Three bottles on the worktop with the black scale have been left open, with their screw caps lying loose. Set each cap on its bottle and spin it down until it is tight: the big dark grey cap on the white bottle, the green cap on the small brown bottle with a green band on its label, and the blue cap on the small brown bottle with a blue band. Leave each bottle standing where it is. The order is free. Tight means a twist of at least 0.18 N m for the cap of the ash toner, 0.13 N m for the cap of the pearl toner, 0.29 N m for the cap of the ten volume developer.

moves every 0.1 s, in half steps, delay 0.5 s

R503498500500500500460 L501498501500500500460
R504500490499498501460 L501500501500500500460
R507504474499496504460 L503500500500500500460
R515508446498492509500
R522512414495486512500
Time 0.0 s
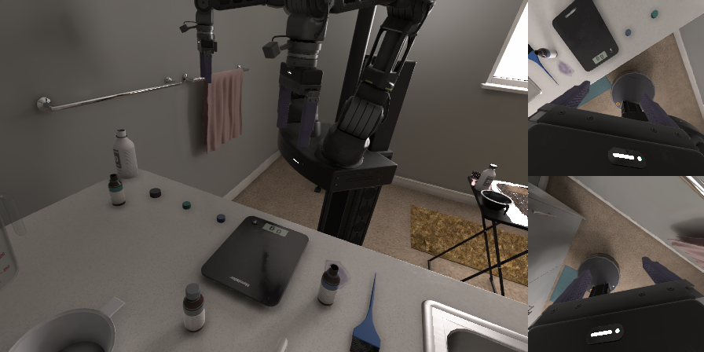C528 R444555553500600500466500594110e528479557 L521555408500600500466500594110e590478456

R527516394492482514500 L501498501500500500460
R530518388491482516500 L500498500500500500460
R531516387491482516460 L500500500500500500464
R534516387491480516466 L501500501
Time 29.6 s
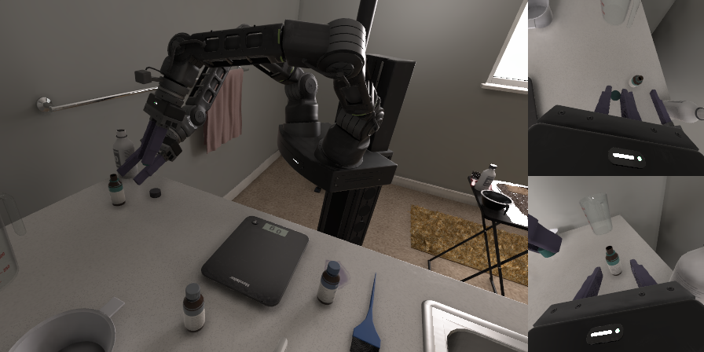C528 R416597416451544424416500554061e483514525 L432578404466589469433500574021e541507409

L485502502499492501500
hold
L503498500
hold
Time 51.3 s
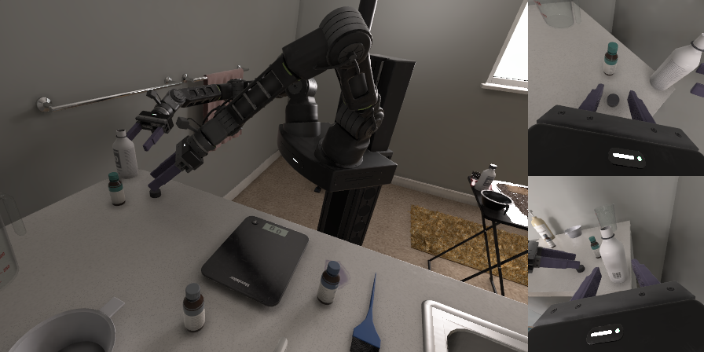C528 R404593456477534409403500524067e475569583 L431602419426564481475500597054e543502413

R500502489
hold
R501498501
hold
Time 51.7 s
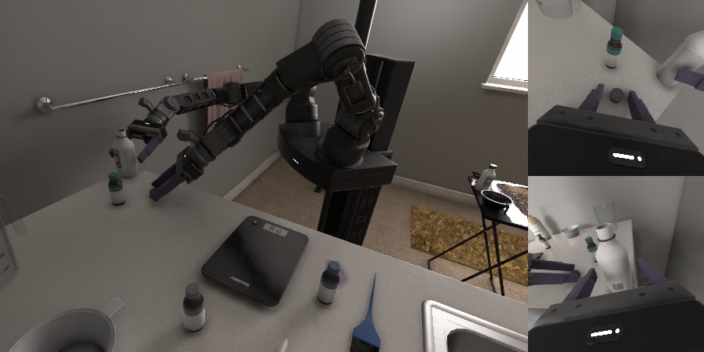C528 R402597444478534409403500524086e472570573 L431609419426564481475500597054e540508409

R501498501500500500460 L503498500500500500460
R503498500500500500460 L503498500500500500460
R503498500500500500460 L501500501499500501460
hold
R501498501500500500460 L503498500500500500460
R501496501500500500460 L503496500500500500464
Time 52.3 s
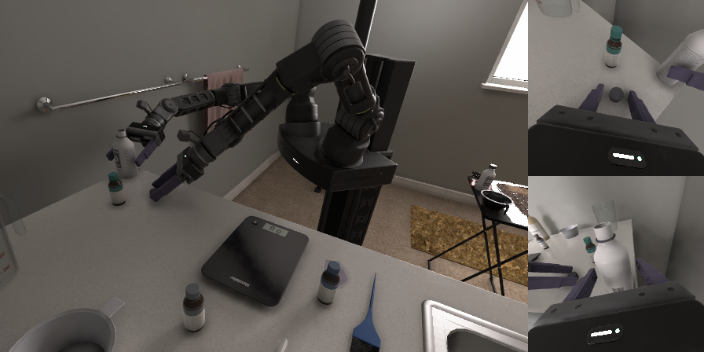C528 R401598442477534409403500524086e471571569 L431610419426564481475500597054e540508409

R501496501500500500460
R503498500500500500460
R503498500500500500490
R503498500500500500490
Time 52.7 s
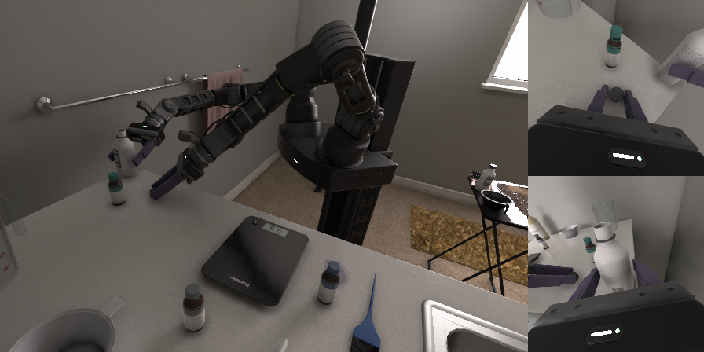C528 R402598442477534409403500524068e471571569 L431610419426564481475500597032e539508409

R503498500500500500490
hold
hold
hold
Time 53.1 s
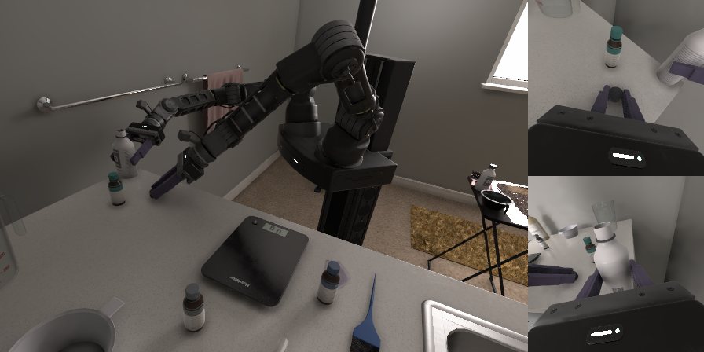C528 R401598442477534409403500524056e471571569 L431609419426564481475500597029e540508409

hold
L503480503
L506458508500496500500
L515436528500482500500
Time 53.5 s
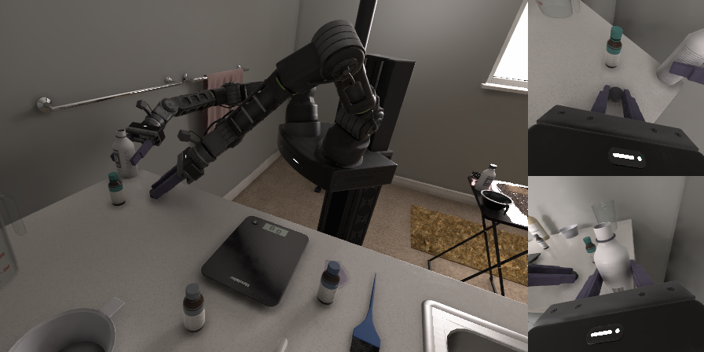C528 R401598442477534409403500524056e471571569 L431610419426564481475500597029e540508409

L520422546500468500500
L498414558500460500500
L467412559500456500500
L446416556499454499500
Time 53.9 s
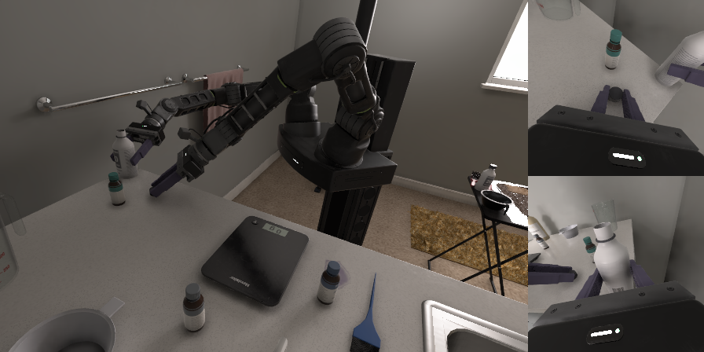C528 R401598441477534409403500524056e471571569 L432607419426564480474500597029e540507409

R501498501 L434420554499458499500
L424432544500464500500
L416444532500470500500e421544591
L422458523499476501500e436542599
